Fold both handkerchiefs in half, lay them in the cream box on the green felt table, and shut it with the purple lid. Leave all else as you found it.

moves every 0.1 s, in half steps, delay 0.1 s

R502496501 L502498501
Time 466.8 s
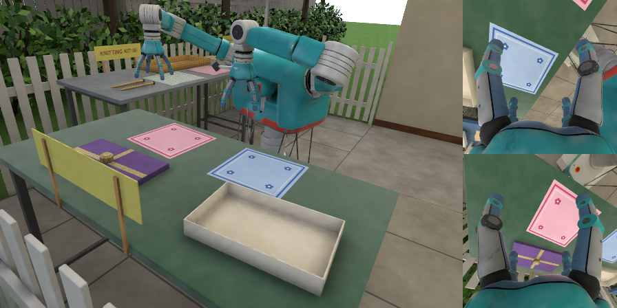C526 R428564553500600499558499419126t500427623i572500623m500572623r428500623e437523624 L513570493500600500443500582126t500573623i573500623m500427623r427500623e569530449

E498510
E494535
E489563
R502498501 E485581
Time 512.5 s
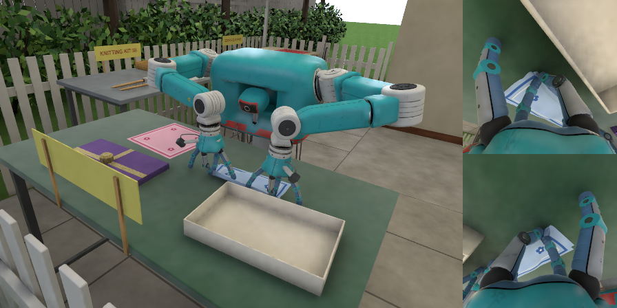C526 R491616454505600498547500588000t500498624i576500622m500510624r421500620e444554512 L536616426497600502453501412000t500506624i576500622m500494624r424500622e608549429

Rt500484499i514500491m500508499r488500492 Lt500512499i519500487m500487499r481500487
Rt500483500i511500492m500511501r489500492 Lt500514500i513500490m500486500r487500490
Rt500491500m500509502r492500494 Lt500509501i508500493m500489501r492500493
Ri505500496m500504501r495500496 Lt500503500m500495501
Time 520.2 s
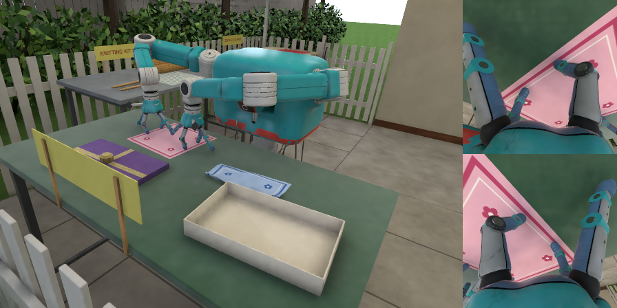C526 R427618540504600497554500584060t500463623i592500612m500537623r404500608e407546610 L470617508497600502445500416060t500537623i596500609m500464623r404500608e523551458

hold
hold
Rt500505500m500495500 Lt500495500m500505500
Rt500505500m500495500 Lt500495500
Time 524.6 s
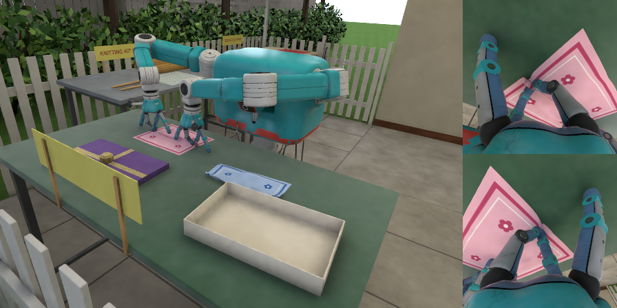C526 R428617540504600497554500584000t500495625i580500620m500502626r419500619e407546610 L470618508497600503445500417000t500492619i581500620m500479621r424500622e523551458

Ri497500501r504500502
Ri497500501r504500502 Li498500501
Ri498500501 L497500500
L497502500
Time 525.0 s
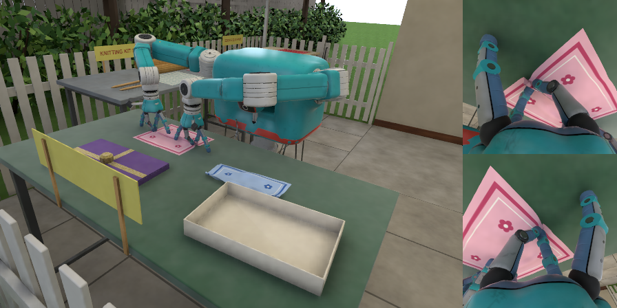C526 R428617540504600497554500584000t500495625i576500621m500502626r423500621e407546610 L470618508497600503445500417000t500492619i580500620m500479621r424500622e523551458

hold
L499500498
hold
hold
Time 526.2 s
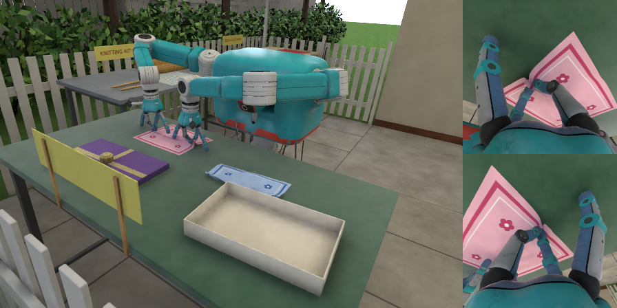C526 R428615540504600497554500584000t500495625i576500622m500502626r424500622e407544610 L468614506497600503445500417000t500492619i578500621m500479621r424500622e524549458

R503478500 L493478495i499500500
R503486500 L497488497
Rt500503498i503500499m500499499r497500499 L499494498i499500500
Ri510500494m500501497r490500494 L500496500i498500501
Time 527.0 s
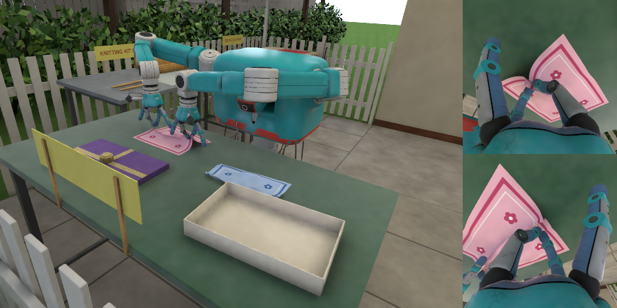C526 R428612540504600497554500584000t500496624i590500614m500506625r409500613e407543610 L467610505497600503445501417000t500493619i575500622m500479621r424500622e524548458

hold
Rt500503498r498500498 L504498502
Ri499500500
R498498501t500503498i499500501m500493496
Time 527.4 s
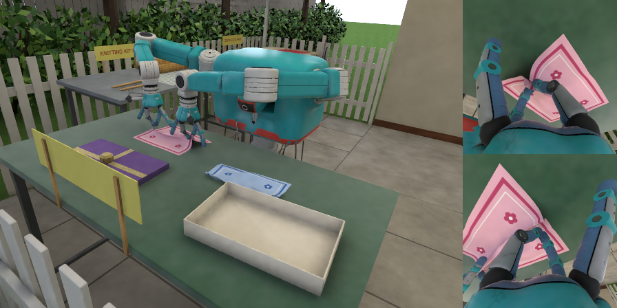C526 R428612540504600497554500584000t500496623i592500612m500506625r407500611e407543610 L467610505497600503445501417000t500493619i575500622m500479621r424500622e524547458

Ri498500502r503500502
R501498502i497500502m500492496r504500503
Rt500503498i497500502m500493496r505500504
Rr504500503
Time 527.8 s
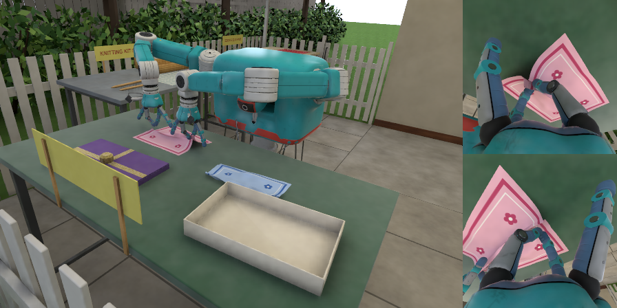C526 R428612540504600497554500584000t500496623i590500614m500506624r409500613e407543610 L467611505497600503445501417000t500493619i575500622m500479620r424500622e524548458

Ri498500501r503500502
hold
Ri498500501r501500501
Ri499500501
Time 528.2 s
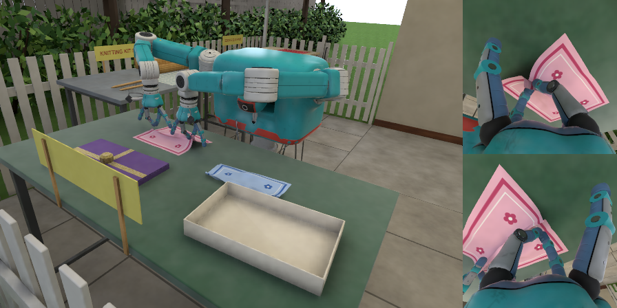C526 R428612540504600497554500584000t500496623i587500615m500506624r413500616e407543610 L467611505497600503445501417000t500493619i575500622m500479620r424500622e524548458

Rt500502498m500494496
hold
hold
Rr500500499
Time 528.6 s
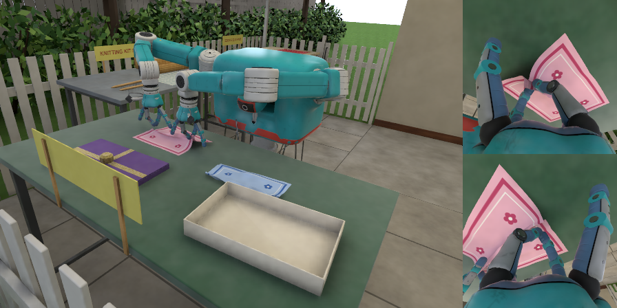C526 R428612540504600497554500584000t500496622i587500616m500506624r413500616e407543610 L467611505497600503445501417000t500493619i575500622m500479620r424500622e524548458

hold
Rt500499500i501500499m500498498r498500499
Rt500488501i505500497m500509500r495500497
Rt500479501i508500494m500522501r493500495
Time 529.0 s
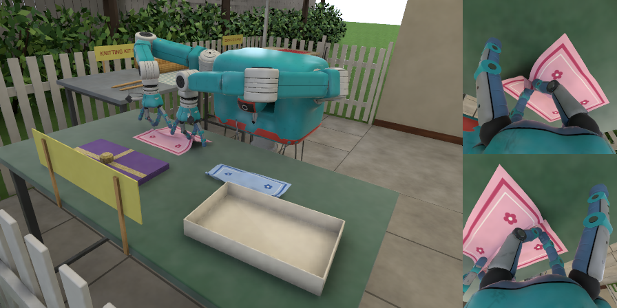C526 R428612540504600497554500584000t500495622i587500616m500506623r411500615e407543610 L467611505497600503445501417000t500493619i575500622m500479620r424500622e524548458

Rt500478500i508500493m500525501r494500495
Rt500483500m500519500r494500495
Rt500491500r497500497
Rr498500498
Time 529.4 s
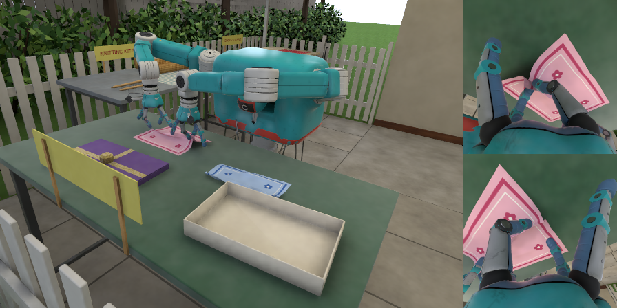C526 R428612540504600497554500584044t500471623i593500612m500529624r405500610e407543610 L467611505497600503445501417000t500493619i575500622m500479620r424500622e524548458

Rt500499500m500501500
Rt500501500
hold
hold
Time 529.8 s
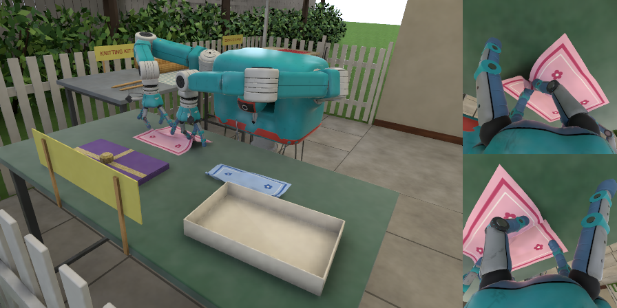C526 R428612540504600497554500584048t500469623i593500612m500531623r404500609e407543610 L467611505497600503445501417000t500493619i575500622m500480620r424500622e524548458

Rm500499500
hold
hold
hold
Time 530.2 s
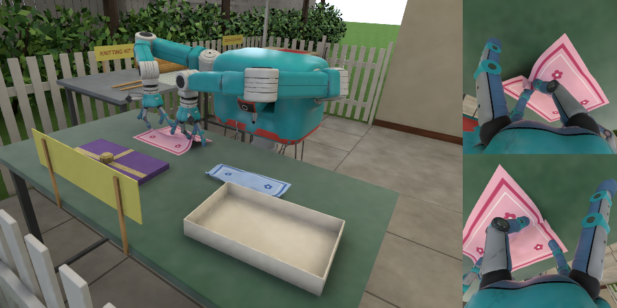C526 R428612540504600497554500584047t500470623i593500612m500530623r404500609e407543610 L467611505497600503445501417000t500493619i575500622m500480620r424500622e524548458

hold
hold
R503510500 L501508502
R506520501 L503516503
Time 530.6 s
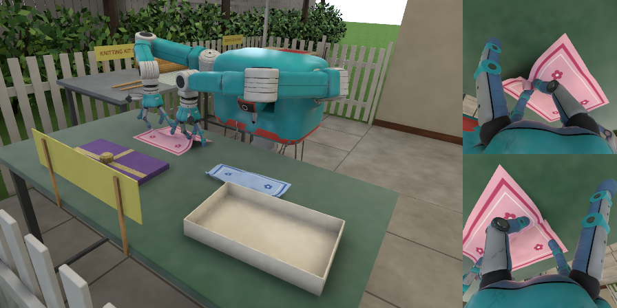C526 R428612540504600497554500584046t500470623i593500612m500530623r404500609e407544610 L467611505497600503445500417000t500493619i575500622m500480620r424500622e524548458

R506522500 L503516503497498500500
R504516499 L503510503
R503512500 L501504502
R501510502
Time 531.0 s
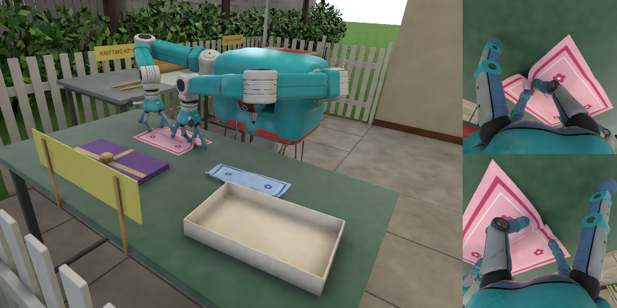C526 R429617540504600497554500584046t500470623i593500612m500530623r404500609e407546609 L467614505497600501446500416000t500493619i575500622m500480620r424500622e523549458

R501506502
hold
hold
R500502500t500501500
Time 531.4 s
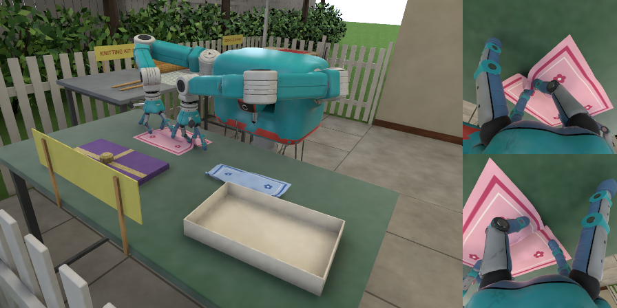C526 R429618540504600497554500584046t500470623i593500612m500530623r404500609e406546609 L467614505497600501446500416000t500493619i575500622m500480620r424500622e523549458

hold
hold
Rt500505500m500495500
hold
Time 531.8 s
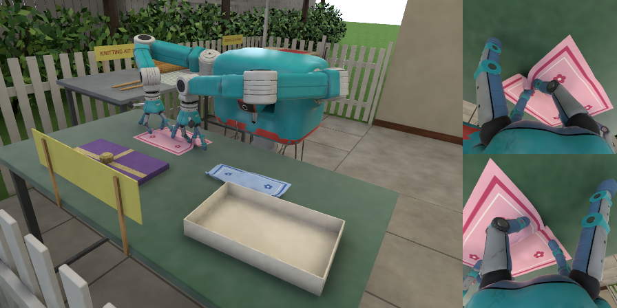C526 R429618540504600497554500584046t500471623i593500612m500530623r404500609e406546609 L467614505497600501446500416000t500493619i575500622m500480620r424500622e523549458

hold
Rt500505500m500495500
Rt500505500m500495500
Rt500505500m500495500
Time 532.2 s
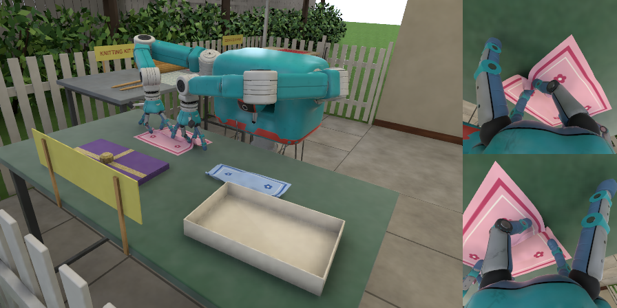C526 R429618540504600497554500584038t500475623i593500612m500527623r404500609e406546609 L467614505497600501446500416000t500493619i575500622m500480620r424500622e523549458

Rt500505500m500495500
Rt500505500m500495500
Rt500506500m500494500
Rt500501500m500494500
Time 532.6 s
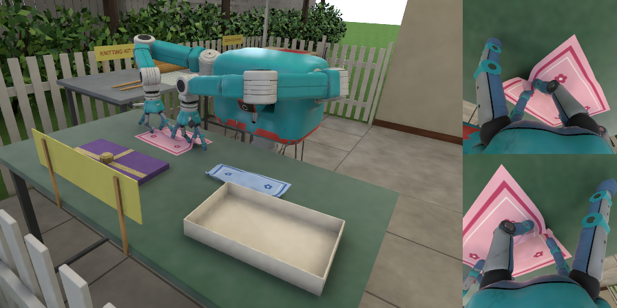C526 R429618539504600497554500584030t500480624i593500612m500523624r404500609e406546609 L467614505497600501446500416000t500493619i575500622m500480620r424500622e523549458

Rm500494500
Rm500494499
Rm500494499
Rt500506498m500494497
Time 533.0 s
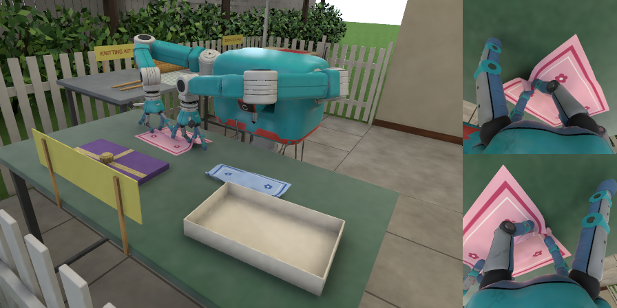C526 R429618540504600497554500584024t500480623i593500612m500518623r404500609e406546609 L467614505497600501446500416000t500493619i575500622m500480620r424500622e523549458

Rt500511496i501500499m500488494r504500503
Rt500515493i498500501m500483490r505500504
Ri496500503r505500504
Rt500507497i496500503m500491496r505500504
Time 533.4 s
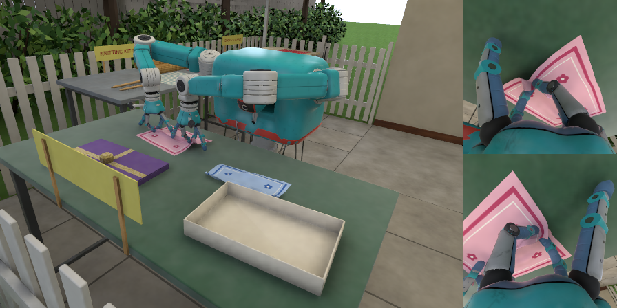C526 R429618540504600497554500584000t500492618i588500615m500504616r408500612e406547609 L467614505497600501446500416000t500493619i575500622m500480620r424500622e523549458

R501496502i498500502r505500504
Ri499500501r506500504
Rt500506497m500493496r506500504
Rt500507497m500492496r506500504
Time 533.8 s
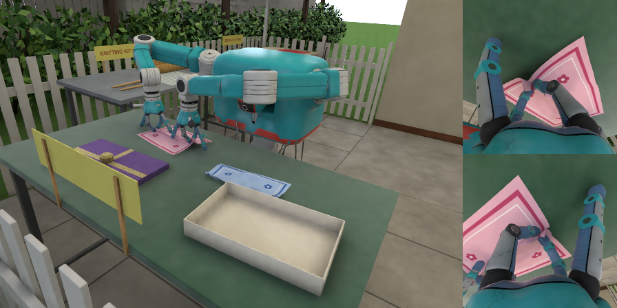C526 R429618540504600497554500584000t500491620i586500617m500504617r414500617e406547609 L467614505497600501446500416000t500493619i575500622m500480620r424500622e523549458

Rr506500503
Rt500508496i499500500m500491496r506500503
hold
Rm500490495r505500502
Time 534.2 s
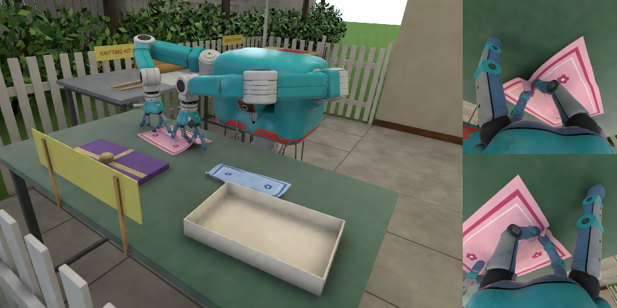C526 R429618540504600497554500584000t500491621i583500619m500504618r421500620e406547609 L467614505497600501446500416000t500493619i575500622m500480620r424500622e523549458

Rt500509495m500490494
R501486502 L501490502
R500472503t500510495 L501482502
R500464503 L501480502
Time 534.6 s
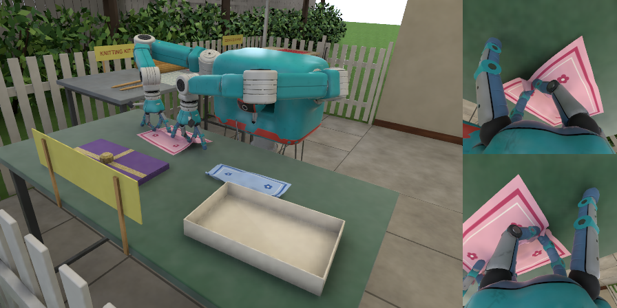C526 R429616540504600497554500584000t500492621i581500620m500504619r425500621e407545610 L467613505497600501446500416000t500493619i575500622m500480620r424500622e524548458

R501468504 L501482502
R501478504m500489493 L500486500
R501488502t500510494
hold
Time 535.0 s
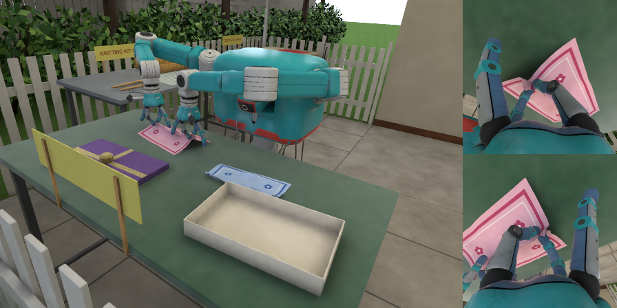C526 R429611540504600497554500584000t500492621i581500620m500504619r425500621e408543611 L467610505497600502446500416000t500493619i575500622m500480620r424500622e524547458

hold
hold
hold
hold
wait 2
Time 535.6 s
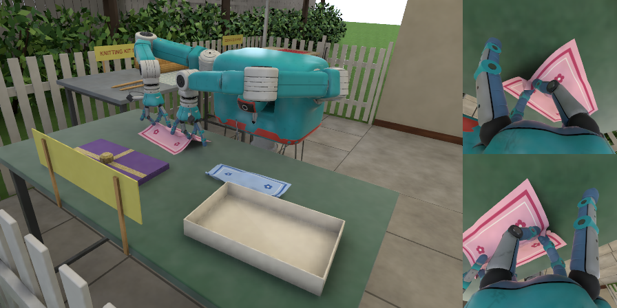C526 R429611540504600497554500584000t500492621i581500620m500504619r425500621e407543611 L467610505497600501446500416000t500493619i575500622m500480620r424500622e524547458

hold
hold
hold
hold
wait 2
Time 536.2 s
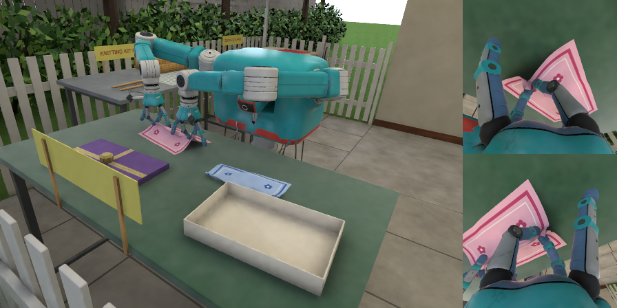C526 R429611540504600497554500584000t500492621i581500620m500504619r425500621e407543611 L467610505497600501446500416000t500493619i575500622m500480620r424500622e524547458

hold
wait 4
Lt500493495
hold
hold
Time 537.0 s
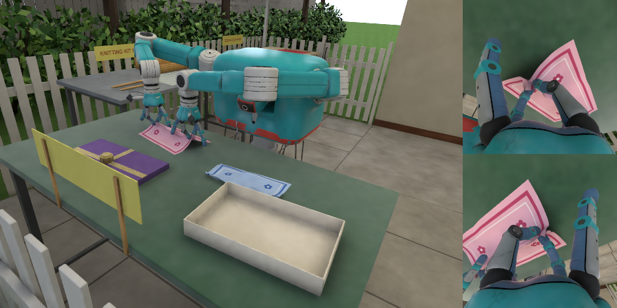C526 R429611540504600497554500584000t500492621i581500620m500504619r425500621e407543611 L467610505497600501446500416000t500493619i575500622m500480620r424500622e524547458

hold
hold
hold
hold
hold
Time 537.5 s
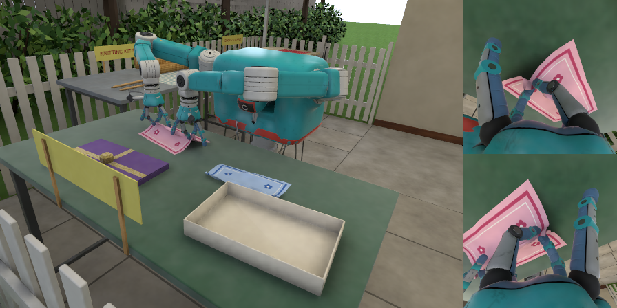C526 R429611540504600497554500584000t500492621i581500620m500504619r425500621e407543611 L467610505497600501446500416000t500493619i575500622m500480620r424500622e524547458

hold
hold
hold
hold
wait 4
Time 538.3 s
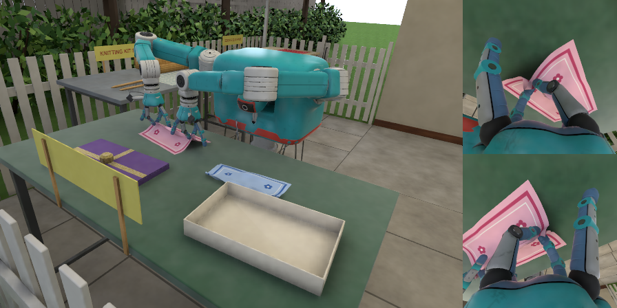C526 R429611540504600497554500584000t500492621i581500620m500504619r425500621e407543611 L467610505497600501446500416000t500493619i575500622m500480620r424500622e524547458

R501478502 L501476502
R501456502 L501454502
R501436502 L501436502
R500424500 L501426502
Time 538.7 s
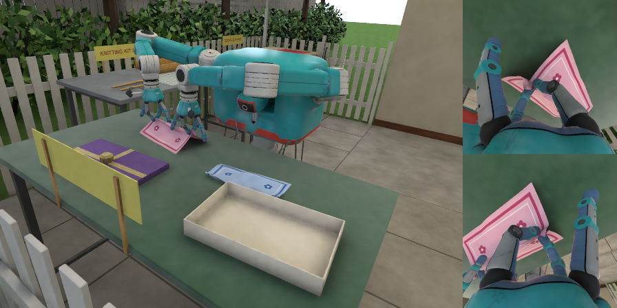C526 R429603540504600497554500584000t500492621i581500620m500504619r425500621e408540612 L467602505497600501446499416000t500493619i575500622m500480620r424500622e524543458

R498420501 L501420502
R501420502 L501420502
R501420502 L501420502
R500424500e507474499 L500422500
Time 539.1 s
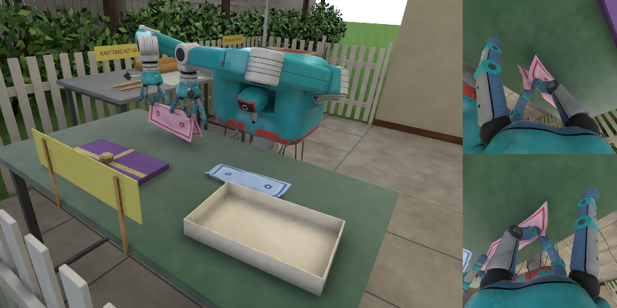C526 R429586540504600497554500584000t500492621i581500620m500504619r425500621e410535613 L467585505497600501446499416000t500493619i575500622m500480620r424500622e526534460

R500438500 L500436500
R501454502 L501454502
R501476502 L501476502
hold
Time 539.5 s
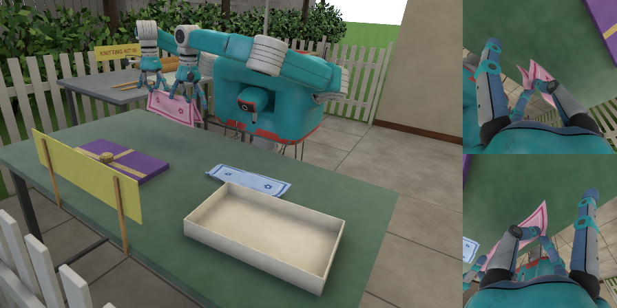C526 R429576541504600497554500584000t500492621i581500620m500504619r425500621e411532613 L467575505497600501446500416000t500493619i575500622m500480620r424500622e527529461

hold
hold
hold
hold
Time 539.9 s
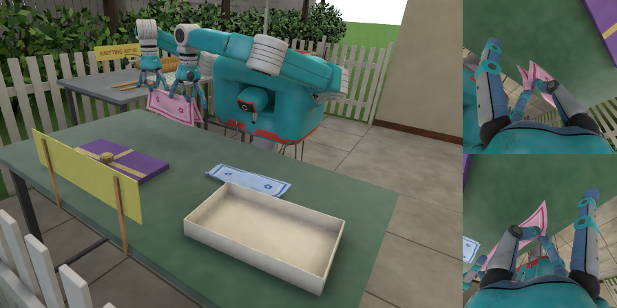C526 R429576540504600497554500584000t500492621i581500620m500504619r425500621e411532612 L467575505497600501446500416000t500493619i575500622m500480620r424500622e527529461

L501496502
hold
B500500505
L501498502 B500500516
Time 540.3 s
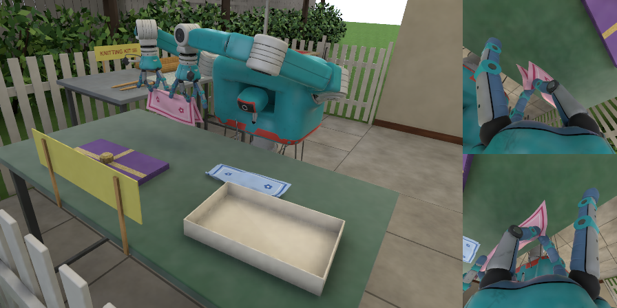C526 R429576540504600497554500584000t500492621i581500620m500504619r425500621e411532612 L467575505497600501446500416000t500493619i575500622m500480620r424500622e527528461

B500500532
R503496500 L503498500 B500501547
B500502557
R500498497 B500504565
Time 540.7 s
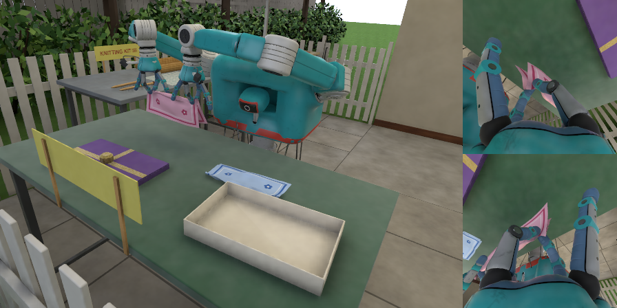C526 R431576526505600498543500590000t500492621i581500620m500504619r425500621e404532595 L473575496497600501457500410000t500493619i575500622m500480620r424500622e538529460

L502498499 B500505569
R500498500 B500508569
Rm500488493 B500510568
B500512562
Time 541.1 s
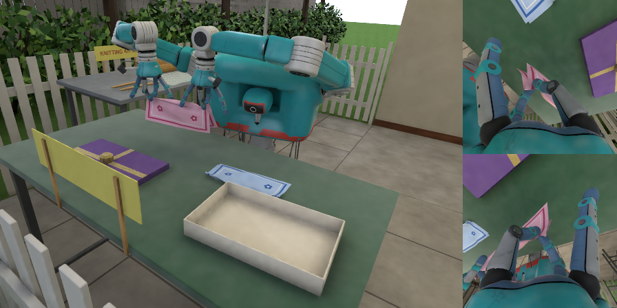C526 R437576504505600499524500597000t500492621i581500620m500505619r425500621e396532566 L486575484497600500476500403000t500493619i575500622m500480620r424500622e556529462

B500514554
B501516543
B502518531
L498498500 B502519516
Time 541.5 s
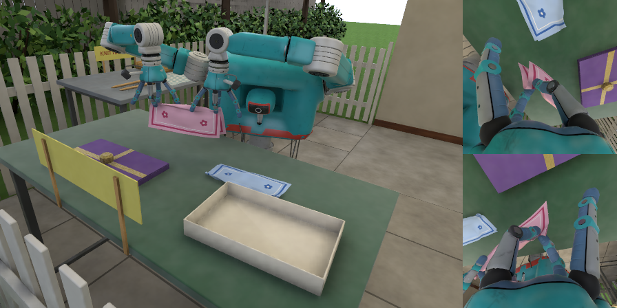C526 R444576491505600500511500599000t500492621i581500620m500504619r425500621e395532548 L494575477497600500489500401000t500493619i575500622m500480620r424500622e567529465

hold
R499496506
R501496504
hold
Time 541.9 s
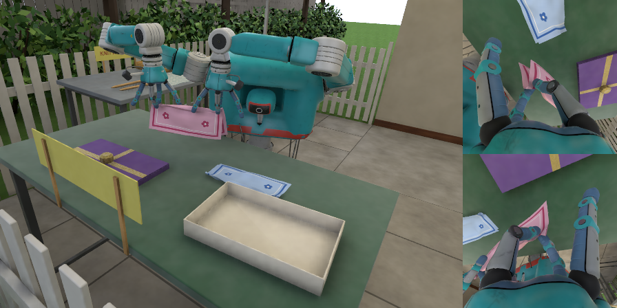C526 R444576491505600500510500600000t500492621i581500620m500504619r425500621e395532547 L494575477497600500490500400000t500493619i575500622m500480620r424500622e567529465

hold
B500500500
hold
hold
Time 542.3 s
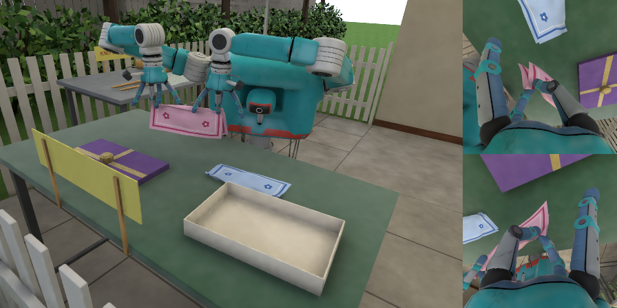C526 R445576491505600500509500600000t500492621i581500620m500504619r425500621e395532547 L495575478497600500491500400000t500493619i575500622m500480620r424500622e568529466

R498498502 L498498502
hold
hold
R501496504
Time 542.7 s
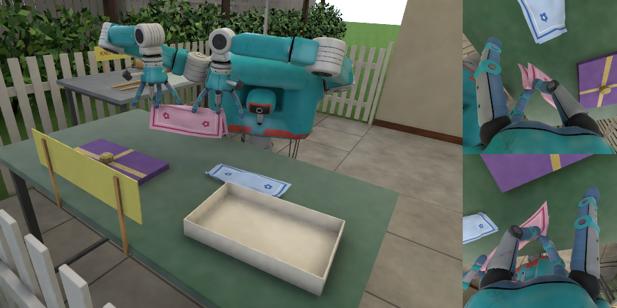C526 R444576491505600500509500600000t500492621i581500620m500504619r425500621e395532547 L495575477497600500490500400000t500493619i575500622m500480620r424500622e567529466

R508496498500502500500 L507496494500502500500
R525498484498504500500 L522496479498504500500
R544498468496504501500 L540498460496504501500
R560496456497506503500 L556498447496506501500
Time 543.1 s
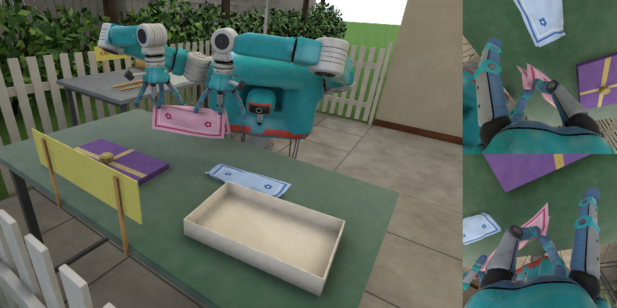C526 R449576487505600498512501599000t500492621i581500620m500504619r425500621e396532540 L499575473496600499488498401000t500493619i575500622m500480620r424500622e572529463

R565496451497508503500 L562496439497508503500
R571496449494508501500 L566494436497508503500
R571496449494508501500e539492419 L564496437496508501500
R569496450494508501500 L562496439496508499500
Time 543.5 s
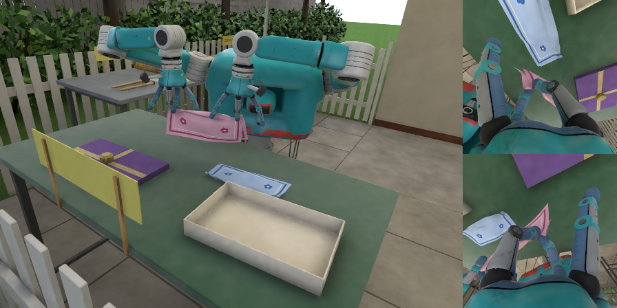C526 R464576476503600495518504598000t500492621i582500620m500504619r425500621e404532521 L513575459494600496482496402000t500493619i575500622m500480620r424500622e587530457

R569496450494508501500 L564496437496508501500
R569496452496508501500 L564496437496508501500
R569496452496508501500 L564496437494510501500
R569496452494508501500 L562494439494510501500
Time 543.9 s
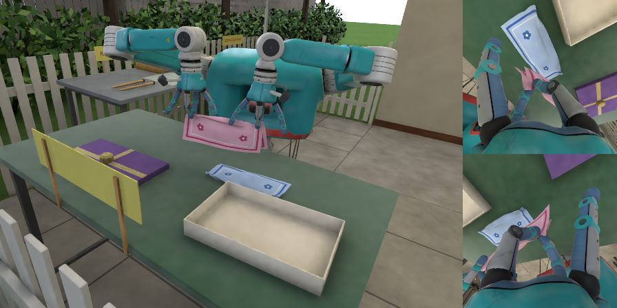C526 R479575465502600492524507597000t500492621i582500620m500504619r425500621e416531505 L527575445493600494475492403000t500493619i575500622m500480620r424500622e602532455

R569496450494508501500 L562496439496508501500
R569496450494508501500e567490450 L562496437496508501500
R567496452494508501500 L564496437495508503500
R569494452494508501500 L564494437495508503500
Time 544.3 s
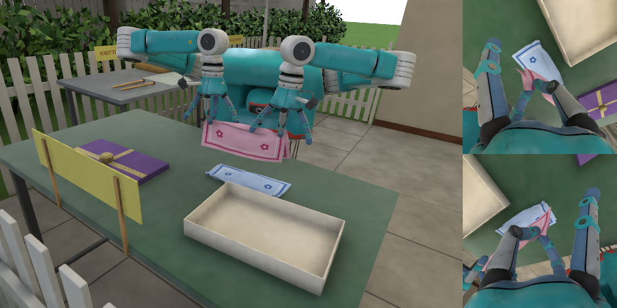C526 R495575454500599489530511595000t500492621i582500620m500504619r425500621e430530494 L541574431491599491469489406000t500493619i575500622m500480620r424500622e614534455

R569496452494508501500 L564494438496508501500
R569498450494510501500 L564496437496508501500
R569496450494510501500 L564496437494508501500
R569496450494510501500 L561496435494510501500
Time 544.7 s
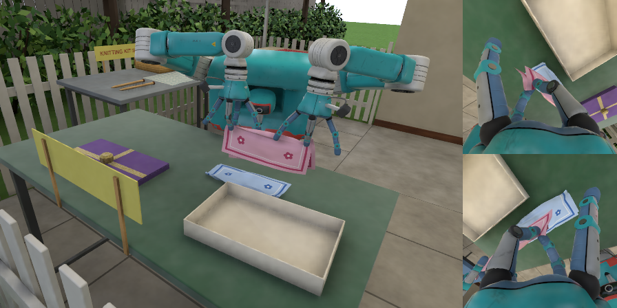C526 R510575443498599486536514592000t500492621i582500619m500504619r425500621e448530486 L555574416489599489463485408000t500493619i575500622m500480620r424500622e623536456

R558496448492508502500e578494482 L551496437492508502500
R541498444491506504500 L538498434491506504500
R520500444489504505500 L519498436489504505500
R496504446487500507500 L493502442487502507500
